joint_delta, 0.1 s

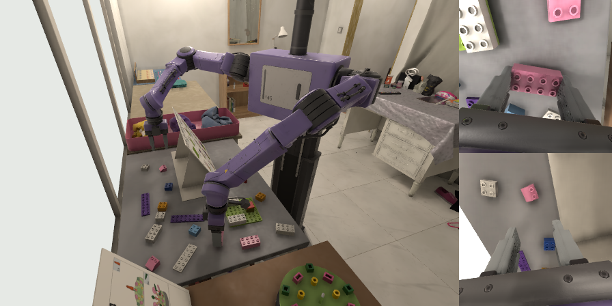R joints 122 79 38 107 -67 -82 -6, 441 -420 153, 0 0 -100, -82 58 0, 47. L joints 94 -3 35 63 -39 -54 9, 547 43 32, 0 0 -100, 81 59 0, 62. Torso joints 827. Base. Camera 904 400 667, -64 -56 -53, -65 76 0

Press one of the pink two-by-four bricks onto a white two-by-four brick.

L551513512572486500465490 B500500500
